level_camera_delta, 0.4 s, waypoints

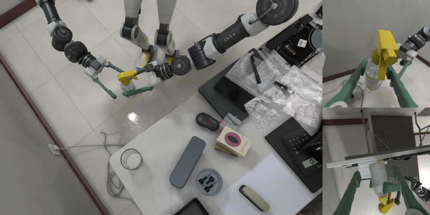R -239 953 426, 79 21 -58, 59 0 80, 92. L -205 903 403, -91 38 -15, -15 2 99, 51. Camera 985, -7 94 32, 100 7 0

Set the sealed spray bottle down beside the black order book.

R441484544500499500500 L574468470500488500498
